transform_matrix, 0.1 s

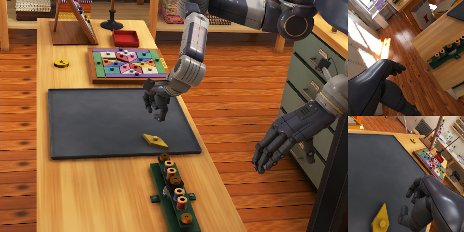R 487 -163 63, 2 -6 -100, 33 -94 6, 10, tips 17 29 106, 18 65 107, 6 43 74, -10 40 66, -21 39 60. L 335 348 251, 0 0 -100, -100 0 0, 96, tips 15 12 123, 21 -106 124, 4 -106 125, -13 -107 122, -28 -104 102. Base. Camera 812 1149 827, -25 -84 -49, -97 23 10
right matrix: 0.945 0.326 0.018 0.487 0.327 -0.943 -0.058 -0.163 -0.002 0.061 -0.998 0.063; gripper: 0.010; thumb: 0.017 0.029 0.106; index: 0.018 0.065 0.107; middle: 0.006 0.043 0.074; ring: -0.010 0.040 0.066; little: -0.021 0.039 0.060
left matrix: 0.001 -1.000 -0.003 0.335 -1.000 -0.001 -0.003 0.348 0.003 0.003 -1.000 0.251; gripper: 0.096; thumb: 0.015 0.012 0.123; index: 0.021 -0.106 0.124; middle: 0.004 -0.106 0.125; ring: -0.013 -0.107 0.122; little: -0.028 -0.104 0.102
base: 0.000 0.000 0.000

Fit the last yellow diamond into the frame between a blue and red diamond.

right matrix: 0.951 0.310 0.016 0.486 0.310 -0.949 -0.060 -0.123 -0.003 0.062 -0.998 0.052; index: 0.017 0.065 0.107; middle: 0.006 0.044 0.074; ring: -0.010 0.039 0.066
left matrix: 0.001 -1.000 -0.002 0.335 -1.000 -0.001 -0.002 0.348 0.002 0.002 -1.000 0.251
